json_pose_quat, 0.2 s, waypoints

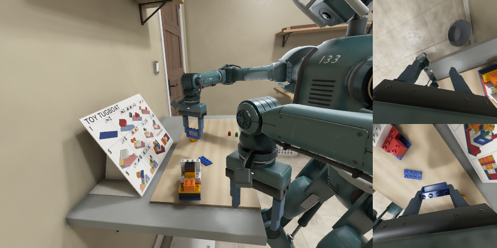R 482 -160 117, 0 0 -100, 83 -56 1, 63. L 340 254 93, 0 1 -100, 74 -67 -1, 76. Base. Camera 437 571 401, 9 -94 -32, -99 -7 -7
{"right": {"position": [0.482, -0.160, 0.117], "rotation": [0.003, 0.884, 0.468, 0.001], "gripper": 0.063}, "left": {"position": [0.340, 0.254, 0.093], "rotation": [0.006, -0.914, -0.405, -0.002], "gripper": 0.076}, "base": [0.000, 0.000, 0.000]}

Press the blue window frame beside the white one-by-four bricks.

{"right": {"position": [0.484, -0.092, 0.111], "rotation": [0.003, 0.825, 0.565, 0.001], "gripper": 0.052}, "left": {"position": [0.341, 0.254, 0.093]}}
